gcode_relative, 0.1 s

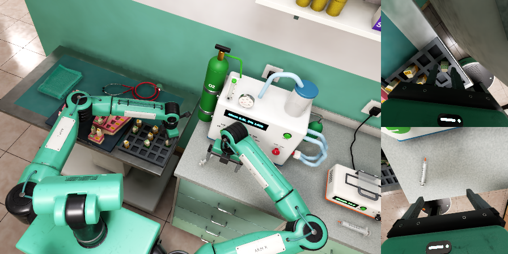R 512 -265 256, 0 0 -100, 0 -100 0, 110. L 642 15 71, -1 0 -100, -73 -68 1, 33. Camera -79 -243 1248, 57 13 -81, 36 -93 11

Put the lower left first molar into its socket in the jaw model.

T2 G91 G1 X0.8 Y0.4 Z-3.0
